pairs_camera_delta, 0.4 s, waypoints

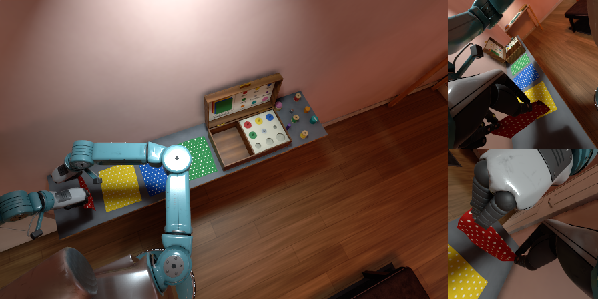R -553 99 945, -18 18 97, -91 35 -23, 0, tips 12 32 124, 18 42 122, 6 45 63. L -498 188 912, -10 35 93, -85 46 -27, 0, tips 14 -37 125, 17 -51 125, 6 -44 65. Base. Camera 1136, 9 -38 -92

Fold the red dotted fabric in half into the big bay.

R: position x=+1 y=-1 z=+0 rotation rx=+0.0 ry=-0.1 rz=+0.0 thumb thumb_x=+4 thumb_y=+13 thumb_z=-3 index index_x=+1 index_y=-7 index_z=-3 middle middle_x=+0 middle_y=+0 middle_z=+0 | L: position x=+1 y=+0 z=+0 rotation rx=+0.0 ry=-0.1 rz=+0.0 thumb thumb_x=+2 thumb_y=-11 thumb_z=-3 index index_x=+2 index_y=+9 index_z=-4 middle middle_x=+0 middle_y=+0 middle_z=+0 | base forward=+0 left=-91 turn_left=-0.1
